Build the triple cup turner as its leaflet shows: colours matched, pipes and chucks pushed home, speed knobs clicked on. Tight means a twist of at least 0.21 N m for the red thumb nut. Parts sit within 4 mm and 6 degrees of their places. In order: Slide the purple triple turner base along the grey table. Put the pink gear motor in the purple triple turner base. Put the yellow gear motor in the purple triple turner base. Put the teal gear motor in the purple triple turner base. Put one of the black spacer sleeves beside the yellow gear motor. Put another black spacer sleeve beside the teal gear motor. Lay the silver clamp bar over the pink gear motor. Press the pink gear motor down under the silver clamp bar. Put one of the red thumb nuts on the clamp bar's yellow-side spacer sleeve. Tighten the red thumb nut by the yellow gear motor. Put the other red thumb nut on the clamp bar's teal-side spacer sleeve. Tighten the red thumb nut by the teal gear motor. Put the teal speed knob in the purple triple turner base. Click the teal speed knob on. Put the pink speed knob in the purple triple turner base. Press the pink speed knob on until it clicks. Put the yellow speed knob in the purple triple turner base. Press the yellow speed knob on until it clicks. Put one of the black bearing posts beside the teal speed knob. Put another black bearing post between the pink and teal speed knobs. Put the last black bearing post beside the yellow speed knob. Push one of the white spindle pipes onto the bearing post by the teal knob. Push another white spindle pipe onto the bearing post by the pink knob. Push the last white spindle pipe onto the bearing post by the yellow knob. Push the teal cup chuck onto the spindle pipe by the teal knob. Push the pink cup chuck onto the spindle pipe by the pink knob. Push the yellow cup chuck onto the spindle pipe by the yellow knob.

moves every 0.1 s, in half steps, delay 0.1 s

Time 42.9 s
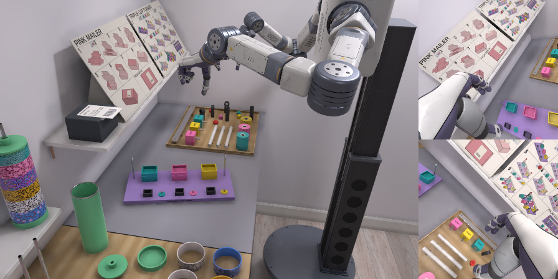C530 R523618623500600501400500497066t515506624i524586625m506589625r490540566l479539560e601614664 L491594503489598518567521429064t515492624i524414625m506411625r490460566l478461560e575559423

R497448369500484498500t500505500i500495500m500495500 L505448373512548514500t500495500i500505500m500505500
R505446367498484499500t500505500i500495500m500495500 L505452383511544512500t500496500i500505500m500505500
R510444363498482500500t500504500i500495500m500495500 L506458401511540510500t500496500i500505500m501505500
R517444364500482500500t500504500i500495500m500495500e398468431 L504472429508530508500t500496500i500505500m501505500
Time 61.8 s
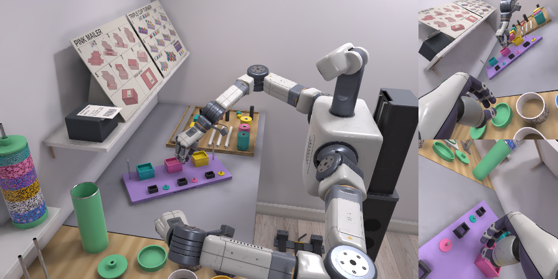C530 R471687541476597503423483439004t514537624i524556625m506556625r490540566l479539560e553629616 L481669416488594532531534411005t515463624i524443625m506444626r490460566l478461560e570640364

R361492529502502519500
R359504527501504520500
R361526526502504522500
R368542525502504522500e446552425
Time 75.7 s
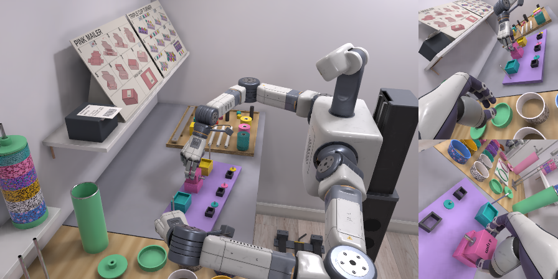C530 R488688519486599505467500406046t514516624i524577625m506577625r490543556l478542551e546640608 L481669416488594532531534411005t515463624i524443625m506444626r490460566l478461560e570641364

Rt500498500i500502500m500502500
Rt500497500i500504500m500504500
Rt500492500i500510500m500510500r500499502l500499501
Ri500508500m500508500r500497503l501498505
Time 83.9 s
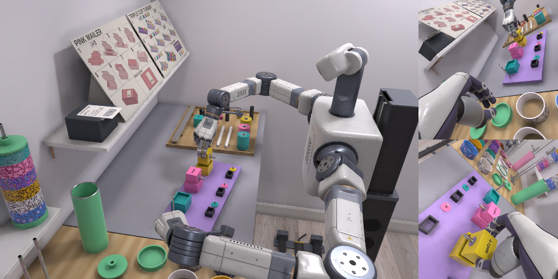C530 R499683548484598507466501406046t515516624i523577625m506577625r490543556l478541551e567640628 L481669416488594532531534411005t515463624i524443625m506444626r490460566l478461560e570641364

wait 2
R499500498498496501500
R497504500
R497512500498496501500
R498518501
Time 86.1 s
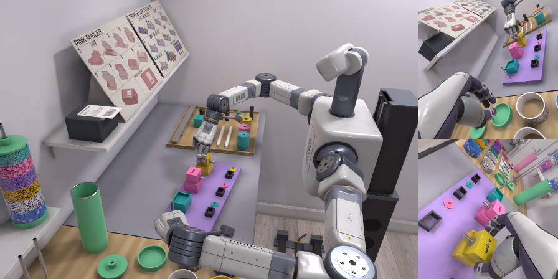C530 R498688548483598505468500405060t515509624i524584625m506584625r490541562l479539557e567641628 L481669416488594532531534411005t515463624i524443625m506444626r490460566l478461560e570641364

R500496500r500500502l500500502
R500480500r500500502
R500458500500502500500r500500502
R500426503499514498500l500500501
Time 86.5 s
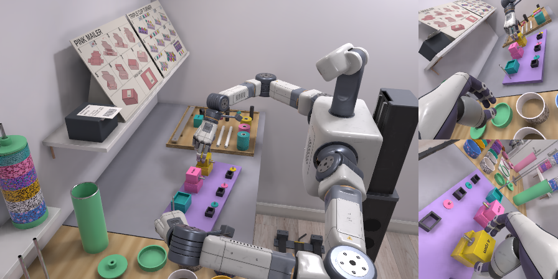C530 R498685548483598505468500405059t515509624i524584625m506584625r490541565l479539559e567640628 L481669416488594532531534411005t515463624i524443625m506444626r490460566l478461560e570641364

R499406514497528497500r500499501
R494424556495542497500
R491462603495550497500e567480538
R489500638493554495500
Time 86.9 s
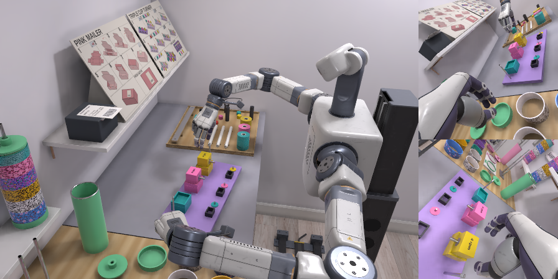C530 R497672556486599506447498415059t515509624i524584625m506584625r490540566l478539560e573635631 L481669416488594532531534411005t515463624i524443625m506444626r490460566l478461560e570641364

R487514648495552497500
R486522646495550497500
R486522646495550497500
R487522645495550497500e562504519
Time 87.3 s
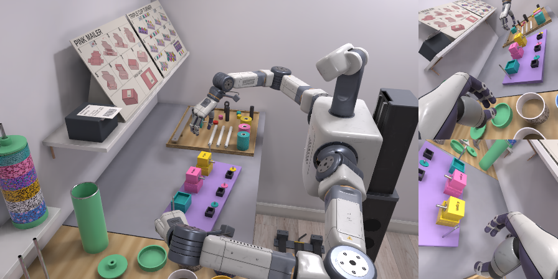C530 R495675584491599506422497438059t515509624i524584625m506584625r490540566l478539560e588637638 L481669416488594532531534411005t515463624i524443625m506444626r490460566l478461560e570641364

R487522648495550497500e554502515
R487522648495550497500e543502511
R486522646495548497500e532506507
R487522645496548498500e522504505
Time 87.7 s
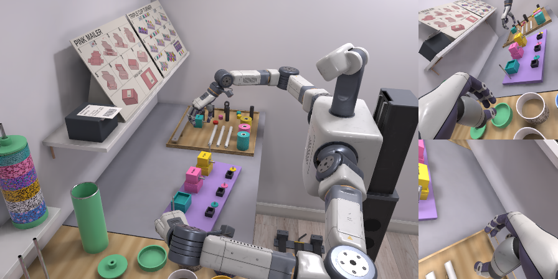C530 R493679612495600504406497466059t515509624i524584625m506584625r490540566l478539560e596637640 L481669416488594532531534411005t515463624i524443625m506444626r490460566l478461560e570641364

R487522645496550498500e513504503
R488522647496550498500e503504500
R486520644495548497500e490502500
R487520632496544495500
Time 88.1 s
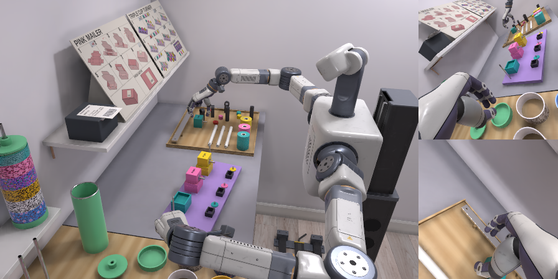C530 R491683639498600502400498498059t515509624i524584625m506584625r490540566l478539560e598638640 L481669416488594532531534411005t515463624i524443625m506444626r490460566l478461560e570641364

R489518613497538497500
R492520576499526498500
R494524543500516500500
R497518515
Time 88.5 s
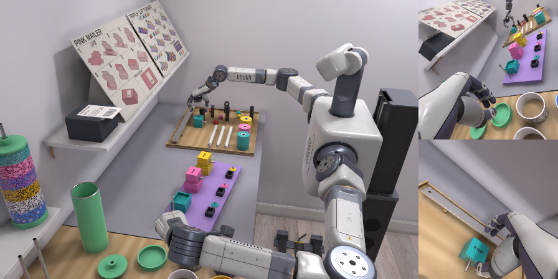C530 R489687656500600500401500517059t515509624i524584625m506584625r490540566l478539560e594639640 L481669416488594532531534411005t515463624i524443625m506444626r490460566l478461560e570641364

hold
hold
hold
R500512500t500504500i500498500m500499500
R502526499500502500500t500509500i499495500m500496500r500501498l501500499
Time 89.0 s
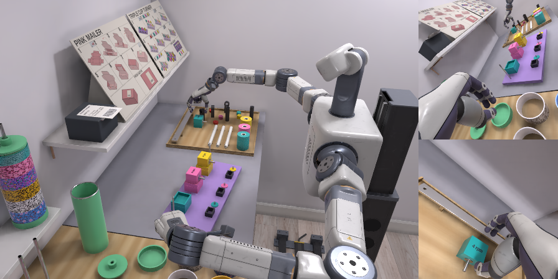C530 R489688656500600500402500518059t515509624i524584625m506584625r490540566l478539560e594639639 L481669416488594532531534411005t515463624i524443625m506444626r490460566l478461560e570641364

R502542499t500504500i500498500m500498500r500501500l501500500
R502546499t500498500i500501500r500500501
R500540500t500496500m500501500
R500530500
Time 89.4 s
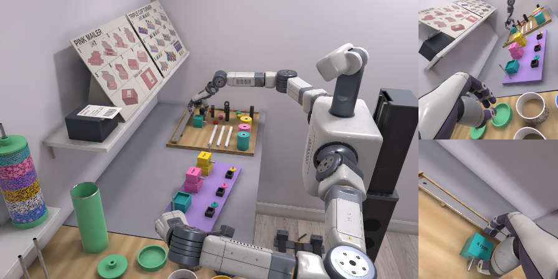C530 R489695656500600500402500519053t515513624i524582625m506582625r490540566l479539559e594641639 L481669416488594532531534411005t515463624i524443625m506444626r490460566l478461560e570641364

R500516500
hold
R500500500
hold
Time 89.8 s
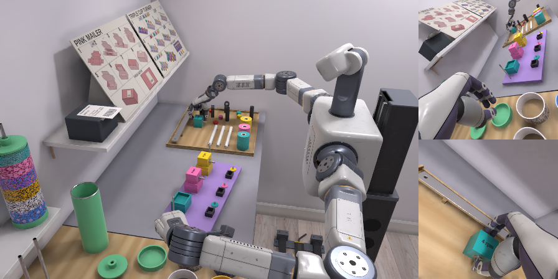C530 R489698656500600500402500519056t515512624i524582625m506582625r490540566l479539560e594642639 L481669416488594532531534411005t515463624i524443625m506444626r490460566l478461560e570641364

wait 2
Rt500505500i500495500m500495500
hold
Rt500505500i500495500m500495500
Rt500504500i500495500m500495500
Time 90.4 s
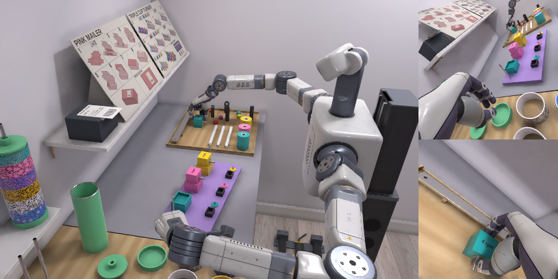C530 R489698656500600500402500519046t515516624i524578625m506577625r490540566l479539560e594642639 L481669416488594532531534411005t515463624i524443625m506444626r490460566l478461560e570641364

Rt500504500i500495500m500495500
Rt500504500i500495500m500495500
Rt500501500i500501500m500499500
Rt501511498i499496499m500496498r500500498l500500499
Rt502522495i499491498m500491497r500500497l500500497
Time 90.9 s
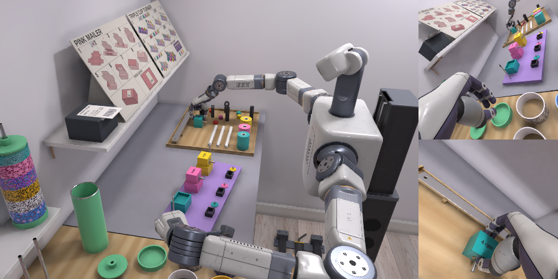C530 R489698656500600500402500519042t515518625i524575625m506574626r490540566l479539559e594642639 L481669416488594532531534411005t515463624i524443625m506444626r490460566l478461560e570641364

Rt502529492i499486497m500487496
R500496500r500500497l501500497
R500480500t502528492i499485497m499485496r500500497
R499458498r500500497l500500498
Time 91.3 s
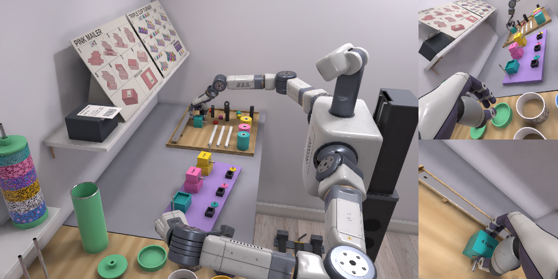C530 R489698656500600500402500519038t515520624i524574625m506574625r490540563l479539556e594642639 L481669416488594532531534411005t515463624i524443625m506444626r490460566l478461560e570641364

R499432498r500500497l500500498
R500416490i498486497r500500497l500500498
R498424453500502500500e504474502
R494444407500504500500r500501498l500501498e503478503
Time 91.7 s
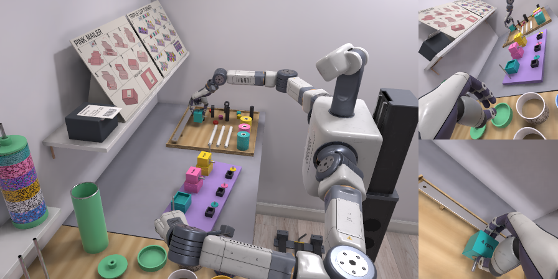C530 R489686655500600500402499519038t515520624i524573625m506573625r491540559l479540553e595638640 L481669416488594532531534411005t515463624i524443625m506444626r490460566l478461560e570641364

R492468367e497482497
R490480355500504500500
R489484351r499501499l500501499
R490486353499504498500
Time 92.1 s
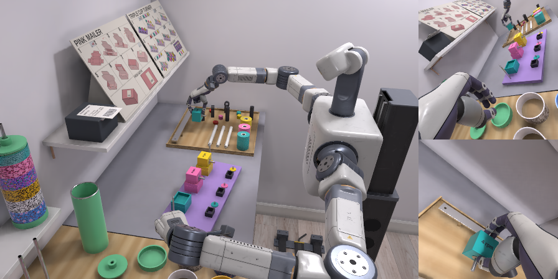C530 R487680632499600501402499521038t515520624i523573625m506573625r491541557l479541552e593636639 L481669416489594532531534411005t515463624i524443625m506444626r490460566l478461560e570640364

R490486353499504498500e452490485
R490486353m500486495r500501499e444488482
R489484351500504500500e433486475
R490484353e424486467
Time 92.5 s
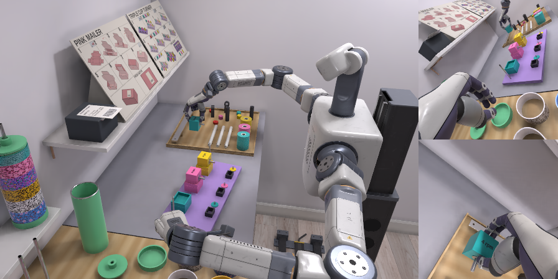C530 R486677604500600500403500523038t515520624i523573625m506573625r490542556l478541551e582634636 L481669416488594532531534411005t515463624i524443625m506444626r490460566l478461560e570640364

R489486354500504500500e419486461
R490486353e408486448
R489486354499504498500e408484441
R490484353e407480431
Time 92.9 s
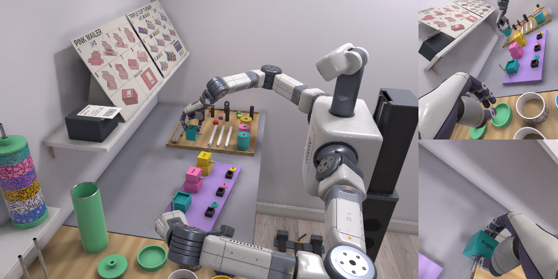C530 R484675577500600501403499526038t515520624i523573625m506573625r490542556l478541551e566632627 L481669416489594532531534411005t515463624i524443625m506444626r490460566l478461560e570640364

R490486353500504500500e407484421
R490484353500504500500e408482410
R490484353e413484403
R492486354500504500500e418480391
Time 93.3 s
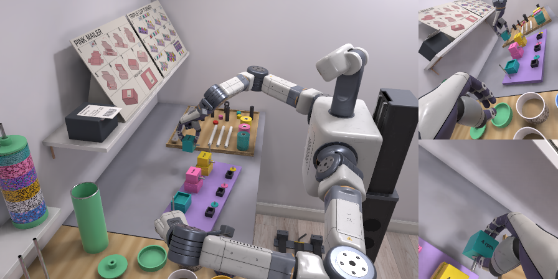C530 R482672549500600500404500528038t515520624i523573625m506573625r490542556l478541551e548628610 L481669416488594532531534411005t515463624i524443625m506444626r490460566l478461560e570641364

R490486353e426482385
R490486353500504500500e435484380
R490484353e443486371
R492486354498504501500e455484369
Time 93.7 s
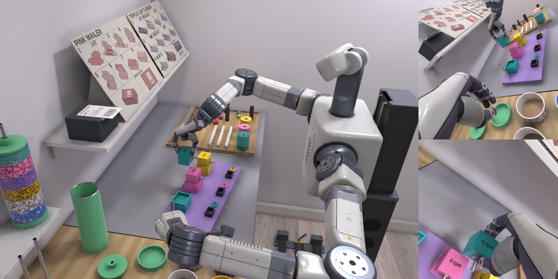C530 R480670521500600500405500531038t515520624i523573625m506573625r490542556l478541551e535625588 L481669416489594532531534411005t515463624i524443625m506444626r490460566l478461560e570641364

R491492357
R491506365500504500500
R495540406500504500500
R496572451
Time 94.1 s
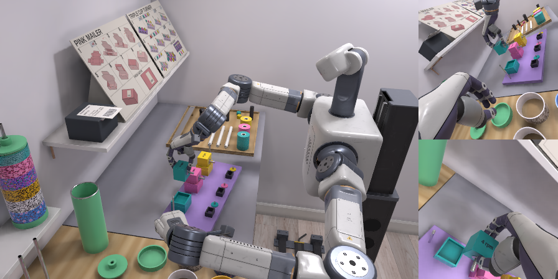C530 R478669495500600500405500533038t515520624i523573625m506573625r490542556l478541551e530625564 L481669416488594532531534411005t515463624i524443625m506444626r490460566l478461560e570641364

R498576488
R498554501e497528500
R501528502e500508503
hold
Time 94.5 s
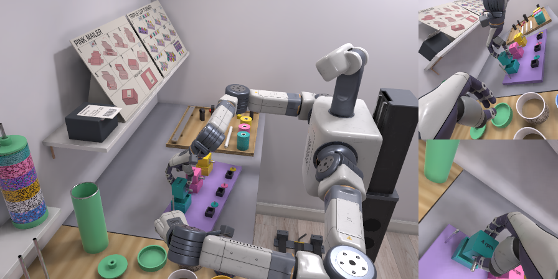C530 R478682492500600500406500534038t515520624i523573625m506573625r490542556l478541551e529631562 L481669416489594532531534411005t515463624i524443625m506444626r490460566l478461560e570641364

hold
hold
hold
hold
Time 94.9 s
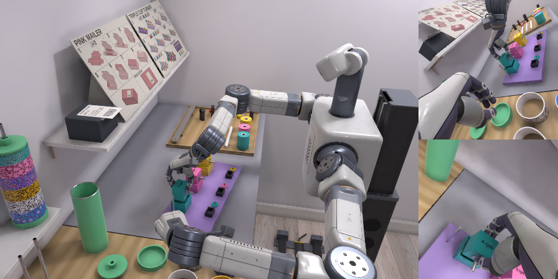C530 R478682491500600500406500533038t515520624i523573625m506573625r490542556l478541551e529631562 L481669416488594532531534411005t515463624i524443625m506444626r490460566l478461560e570641364

hold
R503502500500500503500
R501510502t501528492r500501499
R501518502
R500524500
